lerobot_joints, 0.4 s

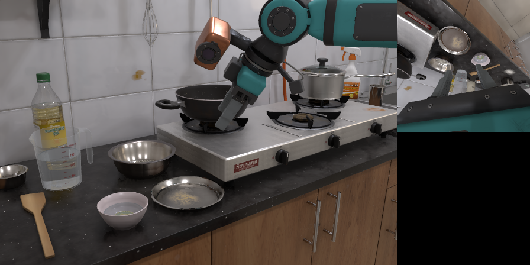R joints -30 -10 99 -4 58 -21, 597 290 1097, 50 22 -84, -71 65 -26, 57. Camera 9 761 1300, 78 -54 -31, -57 -82 0
{"j1.pos": -29.7, "j2.pos": -10.2, "j3.pos": 99.4, "j4.pos": -4.1, "j5.pos": 57.8, "j6.pos": -20.5, "grip.pos": 52}

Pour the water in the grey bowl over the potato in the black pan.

{"j1.pos": -36.5, "j2.pos": -7.5, "j3.pos": 105.6, "j4.pos": -2.1, "j5.pos": 40.0, "j6.pos": -27.3, "grip.pos": 40}
